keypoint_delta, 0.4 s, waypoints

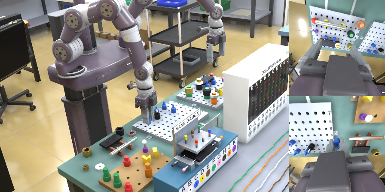R -60 790 1326, -1 100 -1, -55 -1 -84, 21. L 291 677 1684, 0 100 0, -67 0 -74, 94. Base. Camera 892, -4 46 89, 100 10 0

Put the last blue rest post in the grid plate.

R560511609489499487514500520 L500500500500500500500500500 B500500500
